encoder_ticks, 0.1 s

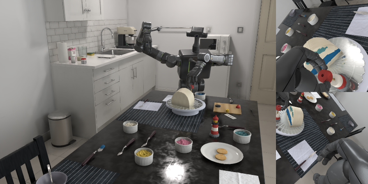R joints 49 118 7 101 119 -90 12, 333 -449 395, 0 0 -100, 100 1 0, 27, tips 15 26 125, 24 68 125, 6 68 125, -10 40 66, -21 39 59. L joints 113 -5 -85 52 91 -63 7, 621 -160 178, 0 0 -100, -62 79 0, 24, tips 15 -27 124, 24 -65 125, 6 -66 125, -10 -42 57, -22 -42 51. Torso joints 148. Base. Camera 2330 -579 664, -96 2 -29, 2 100 -2
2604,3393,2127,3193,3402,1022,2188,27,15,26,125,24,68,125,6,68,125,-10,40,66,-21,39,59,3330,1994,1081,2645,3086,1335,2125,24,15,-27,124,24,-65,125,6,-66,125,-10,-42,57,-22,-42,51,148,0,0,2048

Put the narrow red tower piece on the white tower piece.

2604,3392,2125,3194,3401,1023,2189,27,15,25,125,24,68,125,6,67,125,-10,40,65,-21,39,59,3311,2004,1055,2667,3080,1367,2138,9,16,-34,122,23,-61,124,6,-62,123,-10,-43,57,-21,-41,52,149,0,0,2048
